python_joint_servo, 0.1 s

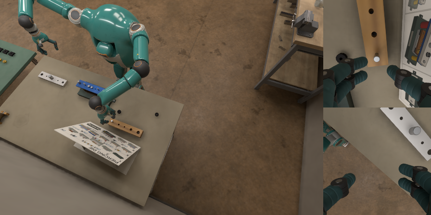R joints 74 115 -48 131 116 -89 84, 290 -370 1069, 0 -1 -100, 72 -69 1, 63, tips 0 -41 145, 12 39 146, -12 39 147. L joints 103 56 -92 73 -75 79 26, 573 236 964, 1 0 -100, 98 -17 1, 28, tips 0 23 145, 12 -22 147, -12 -22 147. Torso joints 473. Base. Camera 780 714 1983, -36 -17 -92, -37 93 -2
right.servo_j([1.290, 2.004, -0.844, 2.291, 2.016, -1.545, 1.459])
right.gripper.move(0.063)
right.move_thumb(0.000, -0.041, 0.145)
right.move_index(0.012, 0.039, 0.146)
right.move_middle(-0.012, 0.039, 0.147)
left.servo_j([1.790, 0.975, -1.608, 1.279, -1.304, 1.381, 0.462])
left.gripper.move(0.028)
left.move_thumb(0.000, 0.023, 0.145)
left.move_index(0.012, -0.022, 0.147)
left.move_middle(-0.012, -0.022, 0.147)
torso.move(0.473)
base.move(0.000, 0.000, 0.000)

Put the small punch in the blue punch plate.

right.servo_j([1.291, 2.006, -0.844, 2.291, 2.017, -1.544, 1.458])
right.gripper.move(0.064)
right.move_thumb(0.000, -0.040, 0.145)
right.move_index(0.012, 0.040, 0.146)
right.move_middle(-0.012, 0.040, 0.147)
left.servo_j([1.770, 0.961, -1.647, 1.284, -1.305, 1.325, 0.467])
left.gripper.move(0.027)
left.move_index(0.012, -0.021, 0.147)
